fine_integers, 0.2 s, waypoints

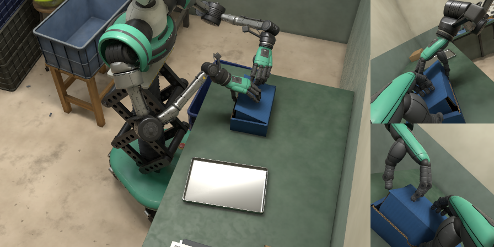R 449 -9 952, 24 6 -97, 93 29 25, 77, tips 15 2 125, 21 94 125, 4 94 125, -12 94 122, -28 96 107. L 443 97 963, -15 -35 -93, -29 91 -29, 50, tips 15 -15 124, 21 -80 126, 4 -80 126, -12 -80 121, -27 -82 109. Base. Camera 776 -1335 2409, -27 58 -77, 92 39 -3
44898,-864,95184,17648,23908,2891,7737,1466,182,12478,2144,9410,12504,397,9426,12506,-1245,9423,12190,-2786,9606,10657,44320,9721,96256,3868,-28725,4852,5043,1510,-1469,12432,2100,-8035,12555,374,-7989,12558,-1225,-7974,12140,-2744,-8200,10905,0,0,0

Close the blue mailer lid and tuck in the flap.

43500,-2342,97845,17651,23932,2850,7329,1428,429,12517,2146,9446,12503,401,9406,12505,-1243,9440,12189,-2784,9623,10682,44233,9665,96030,3840,-28704,4785,4919,1486,-1490,12432,2184,-7754,12624,375,-7966,12555,-1222,-7990,12142,-2745,-8220,10899,-4,-1,0
